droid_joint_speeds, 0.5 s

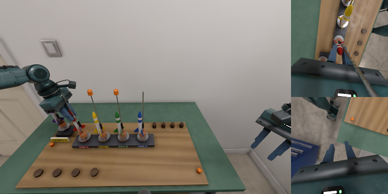R joints 127 89 -122 118 107 -95 90, 319 -370 231, -12 21 -97, 87 50 0, 33. L joints 112 57 -122 87 116 -72 112, 499 324 207, 1 -25 -97, -100 -1 -1, 17. Torso joints 411. Base. Head 0 35. Camera 118 -1 576, 82 -1 -57, -1 -100 0

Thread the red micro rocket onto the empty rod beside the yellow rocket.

[0.00, 0.00, 0.00, 0.00, 0.00, 0.00, 0.00, 0.70, -0.04, 0.00, 0.00, 0.00, -0.01, 0.04, 0.00, 0.87, 0.000, 0.000, 0.000, 0.000, 0.00, 0.00]
